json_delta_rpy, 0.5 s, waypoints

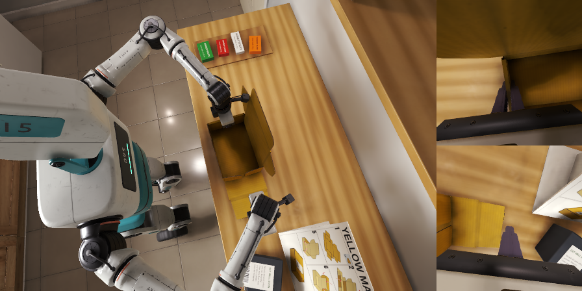R 495 -269 905, 0 -7 -100, 1 -100 7, 0. L 489 135 888, 8 1 -100, 1 -100 -1, 9. Base. Camera 410 -283 1852, 1 33 -94, 96 -26 -8

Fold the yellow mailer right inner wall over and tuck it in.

{"right": {"position": {"x": -0.7, "y": 14.6, "z": -34.9}, "rotation": {"roll": 0.6, "pitch": -0.1, "yaw": -0.7}}, "left": {"position": {"x": 1.2, "y": 0.3, "z": -7.0}, "rotation": {"roll": -0.6, "pitch": 0.7, "yaw": 0.3}, "grip": 0.00}, "base": {"forward": -0.3, "left": 0.0, "turn_left": 0.0}}
